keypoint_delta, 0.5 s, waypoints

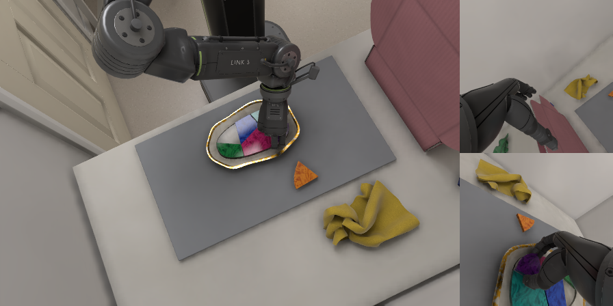R 38 778 266, 0 100 0, -8 0 -100, 40, tips 12 12 104, 20 65 105, 5 64 105, -8 36 47, -18 35 43. L 287 411 302, 0 100 0, -41 0 91, 81, tips 13 10 103, 18 -89 104, 3 -90 105, -11 -90 102, -24 -88 86. Base. Camera 813, -10 96 27, 100 10 0

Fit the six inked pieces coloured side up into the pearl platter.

R500500500500499508498499491t500495500i500504500m500505500r500499500l500500500 L500500500501500500501500500 B500500500
